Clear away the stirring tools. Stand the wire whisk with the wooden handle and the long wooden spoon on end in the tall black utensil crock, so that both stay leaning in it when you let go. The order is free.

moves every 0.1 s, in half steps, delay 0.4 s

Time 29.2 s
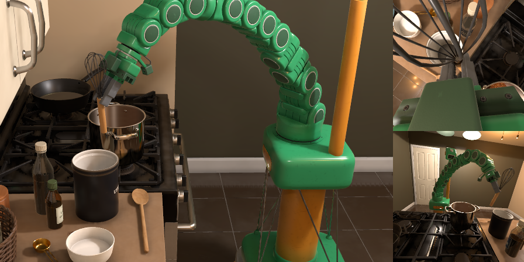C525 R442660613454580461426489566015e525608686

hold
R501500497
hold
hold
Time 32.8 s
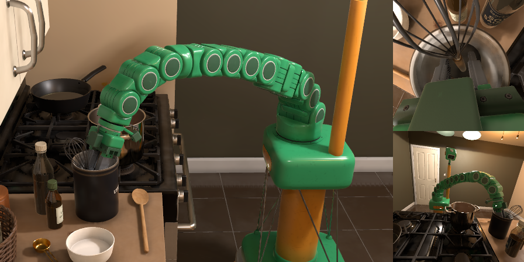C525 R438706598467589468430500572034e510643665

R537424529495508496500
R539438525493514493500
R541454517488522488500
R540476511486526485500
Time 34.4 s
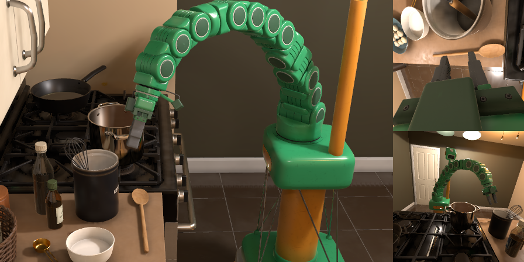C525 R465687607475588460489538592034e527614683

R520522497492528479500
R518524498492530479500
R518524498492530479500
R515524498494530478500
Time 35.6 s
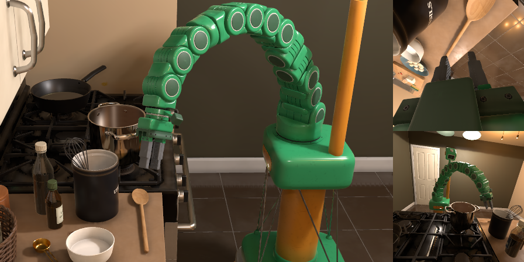C525 R476703606488589456566540564034e526618683

R493528500501530478500
R491530501501528478500
R488532500502528476500
R485536498504526476500
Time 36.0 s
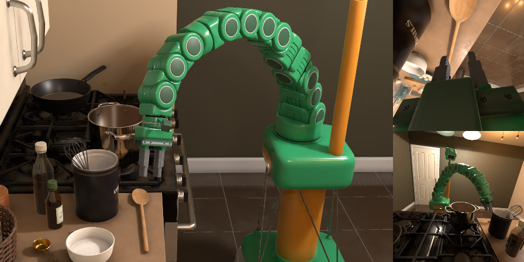C525 R476709606495590457585527546034e522622682

R481536493505524481500
R486530492503518486500
R492526495501510490500
R495514496
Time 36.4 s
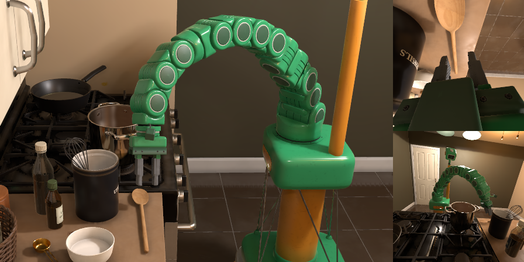C525 R474716606502591459596510526034e517628680

hold
hold
hold
hold
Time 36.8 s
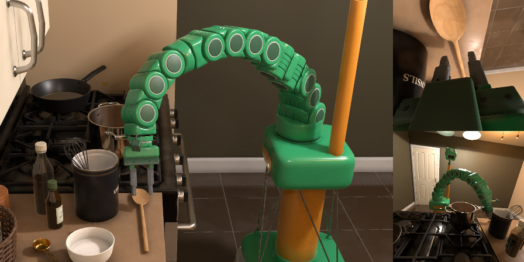C525 R471723605507591460599500515034e512636676

hold
R500498500
R500496500
hold
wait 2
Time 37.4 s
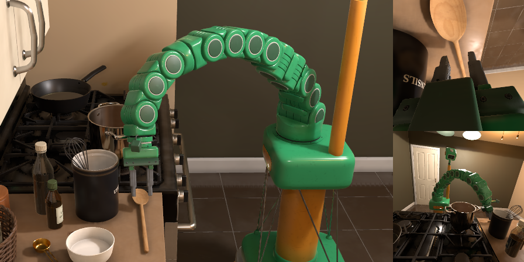C525 R471723604506591460599500515034e512636676

R500512496500500500503
R500526488
R501536486
R502538485
R502530487
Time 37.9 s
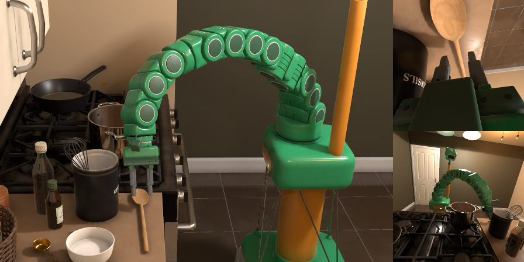C525 R471722604506591460599500515034e512636676

R501518495
R502508499
hold
R500500500
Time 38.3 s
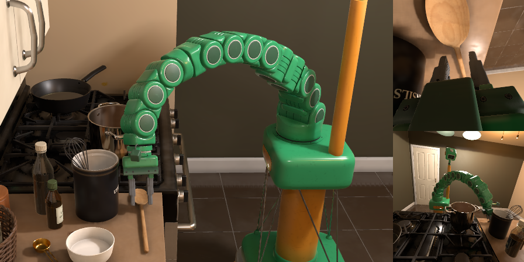C525 R471729601506591460599500515037e511641673

hold
hold
hold
R500500500500502500463
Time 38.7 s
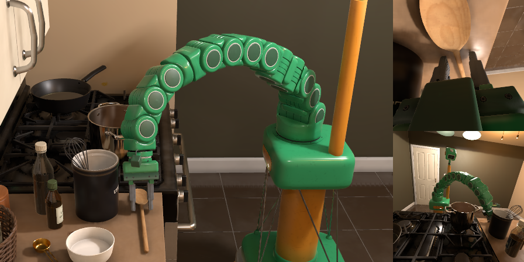C525 R471732600506591460599500515037e511643672

hold
hold
hold
hold
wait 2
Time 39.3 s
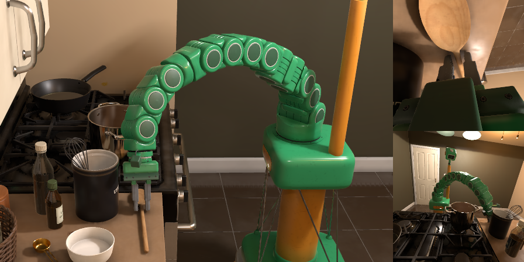C525 R471732600506591460599500515014e511643672

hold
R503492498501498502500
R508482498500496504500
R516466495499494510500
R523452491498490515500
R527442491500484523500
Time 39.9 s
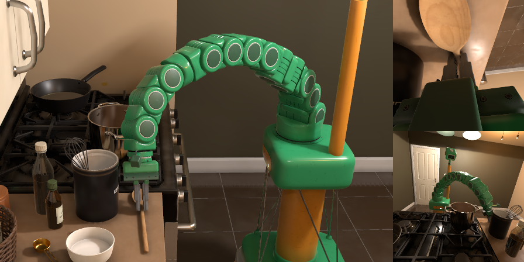C525 R471732600506591460599500515009e511643672

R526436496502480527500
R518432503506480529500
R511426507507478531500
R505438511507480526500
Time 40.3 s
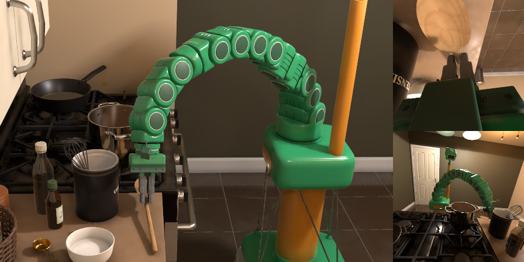C525 R475723599499591459597510521011e516636672

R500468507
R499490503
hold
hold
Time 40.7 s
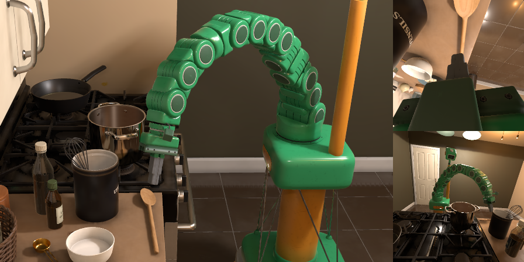C525 R479708599485591462588530537000e529623673

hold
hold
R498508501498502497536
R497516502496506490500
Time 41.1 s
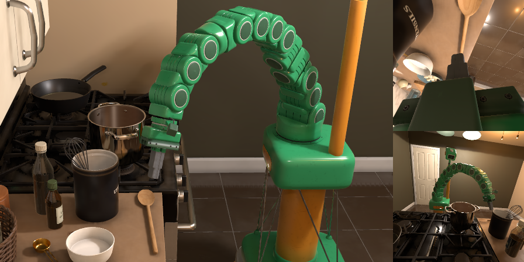C525 R479706600483591462586532539000e531620674

R496530505494510483500
R494542506493514476500
R491552505491518473500
R492556502491518470500
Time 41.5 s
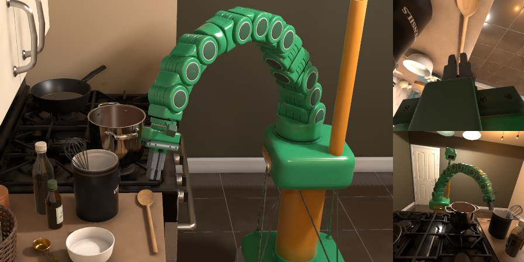C525 R479707600485591462587531538015e531621674

R494560501492516472500
R495556499494514475500
R499546494497510483500
R501538490498506492500
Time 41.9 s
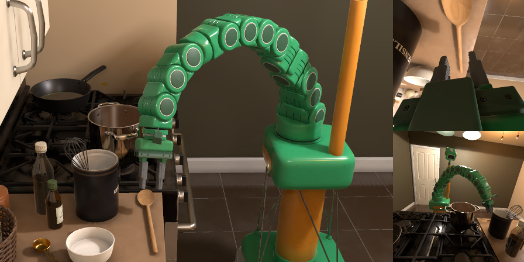C525 R477717601497590457595516526036e522627676

R503526489498502497500
R502514492
R500504496
hold
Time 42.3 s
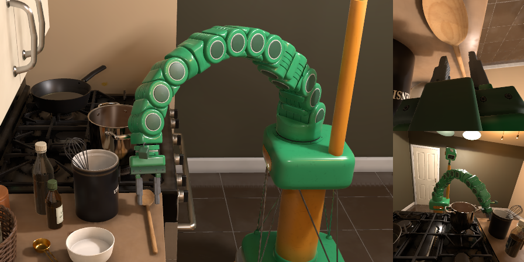C525 R476728600507589454599501517036e513637676

hold
hold
R500498500500500500464
hold
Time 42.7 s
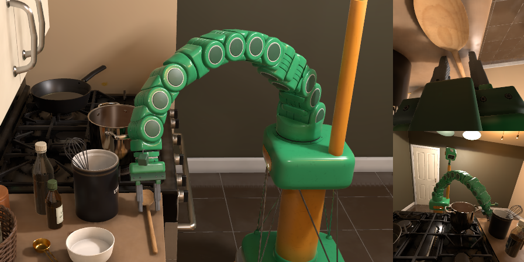C525 R476731599508588453599500516036e512641675

hold
hold
hold
hold
hold
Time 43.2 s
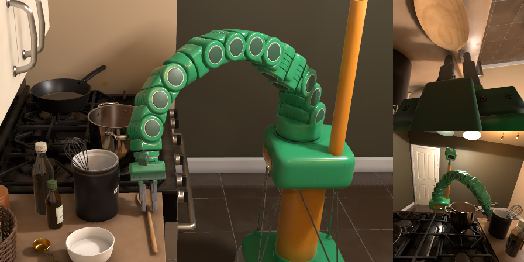C525 R476731599508588453599500516012e512641675

hold
R500492500
R500480500501500502500
R501460502500498504500
R503442501501494506500
R505426501503492512500
R508414502503488517500
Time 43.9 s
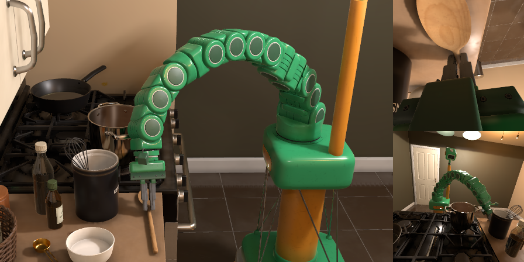C525 R476730599507588453599500516009e512640675

R506408506505484523500
R503408505507482526500
R502418508509480527500
R500426512511480529500
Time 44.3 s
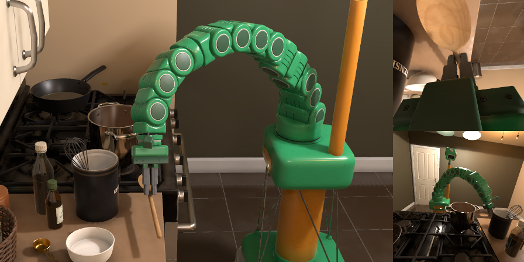C525 R477716599503589455598507521009e517632676

R498430515511480529500
R493432516512480528500
R490436518514480527500
R486440520514482527500
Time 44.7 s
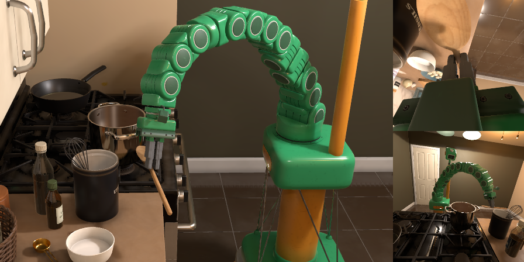C525 R478697601491591460590525536009e526619677

R482440520514482527500
R479440522516482526500
R476440522517480527500
R472440524517482527500
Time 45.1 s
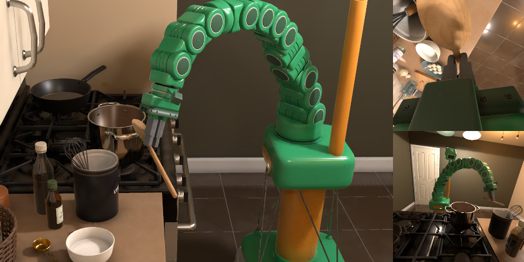C525 R476682605477591466576539552009e535610678

R469444526517484525500
R465446526518482526500
R460446527518482526500
R456446524518484526500
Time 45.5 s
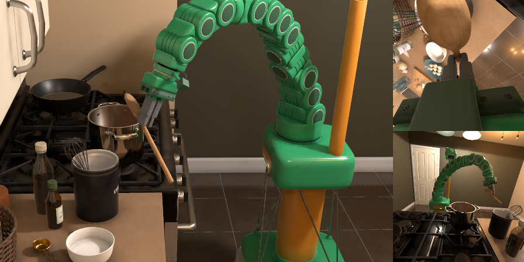C525 R471669609463589472559546567009e541605679

R452450522521486527500
R447454521521488527500
R443456518519488528500
R441458510519488528500
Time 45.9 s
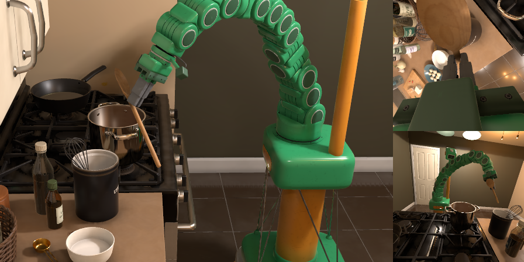C525 R463657615449583479540545580009e543603680

R435464505519488528500
R431474498519490528500
R430488489519492528500e470540474
R436498483517494525500e469546472
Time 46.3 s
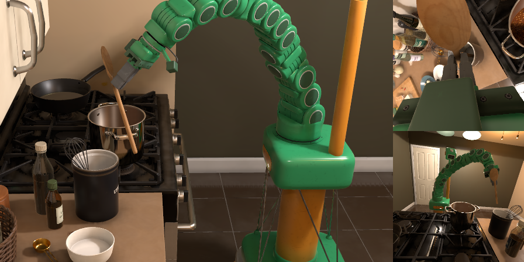C525 R451646619434574485523538590009e542604679

R453510484511496519500e473542479
R469514488507496512500
R485506495504498507500
hold
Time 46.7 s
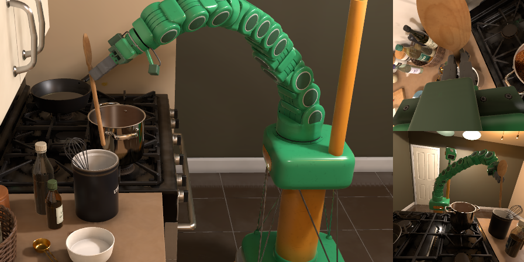C525 R437641618422561491510527596009e536611675

hold
R500500500
hold
hold
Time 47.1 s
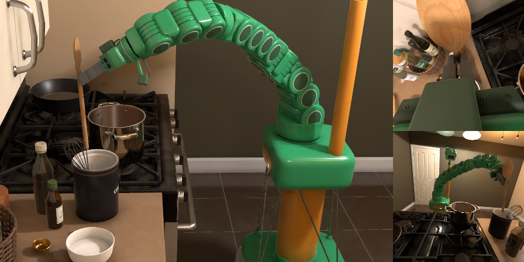C525 R431643616417555492506522597009e531618671

R498512501
R497530502502500499500
R496554498503500498500
R494572490504500495500
R492582479506502494500
R491586470506500494500
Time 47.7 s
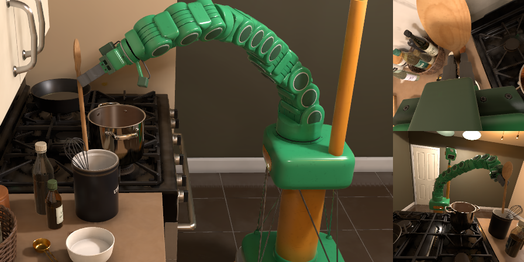C525 R431646616417555492506522597009e531618671

R495588468507500496500
R498578473505500497500
R503568482504500495500
R504560495504500495500
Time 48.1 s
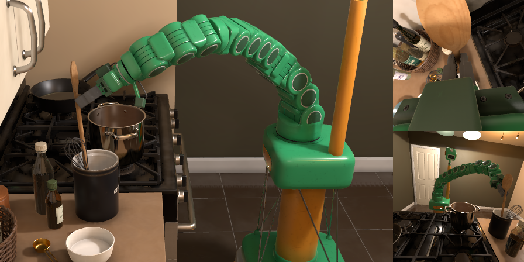C525 R429661612419558495507519598009e529625668

R507544503503500498500
R508528509
R505518509502500499500
R503510505
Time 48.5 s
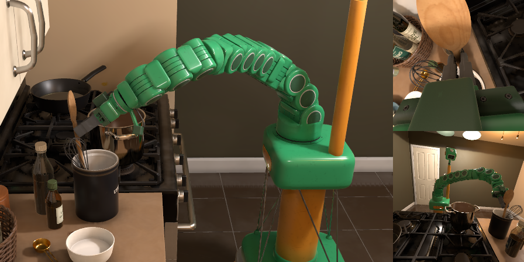C525 R429679608421561497508514599009e525637662

R501504502
hold
hold
R498500501502500499519
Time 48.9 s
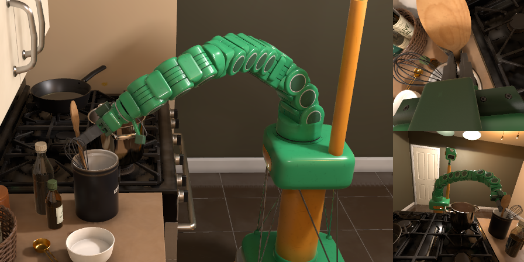C525 R430685609421562498508513599009e526638662

hold
hold
hold
R503498501
R507494500
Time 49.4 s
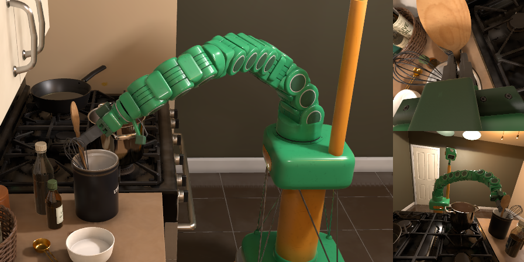C525 R430685609422562498508512599015e526638662

R516486500
R532472499499500498500
R548458501500500496500
R559444501500502493500
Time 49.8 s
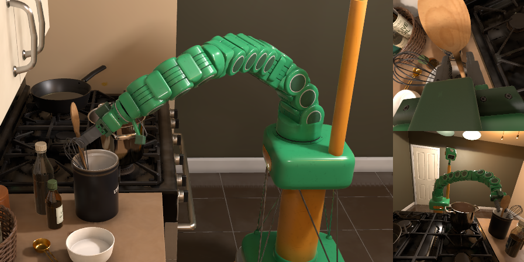C525 R430685609422562499508512599028e526638662

R568438500500502488500
R569438502501500483500
R564440501501500483500
R548452501501502486500
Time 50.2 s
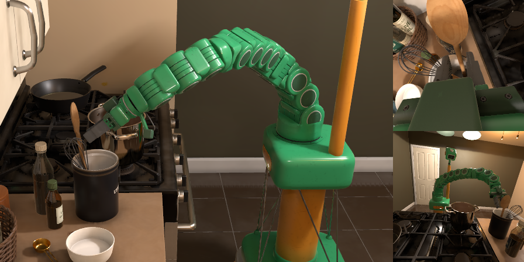C525 R437679609423563498508512599028e532632663

R531466500500500488500
R514486503
hold
hold
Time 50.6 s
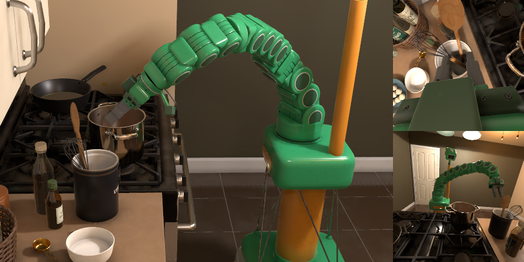C525 R451666610429571499509511599028e540621664

R500498500
hold
hold
hold
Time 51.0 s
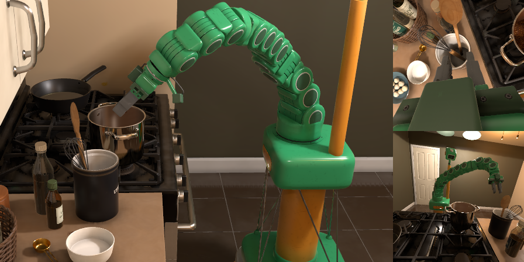C525 R455662610433574498510511599028e541618665

hold
hold
hold
hold
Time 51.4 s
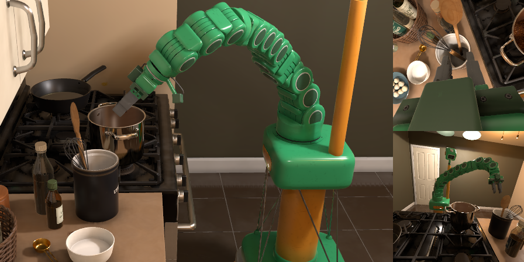C525 R455662610433574499510511599028e541618665

hold
hold
hold
hold
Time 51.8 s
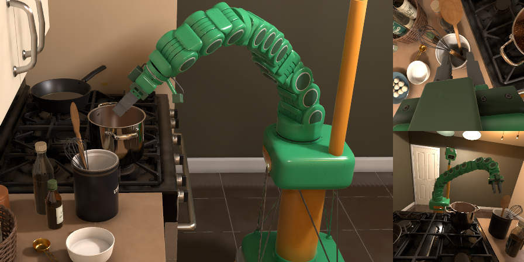C525 R455662610433574499510511599028e541618665

done
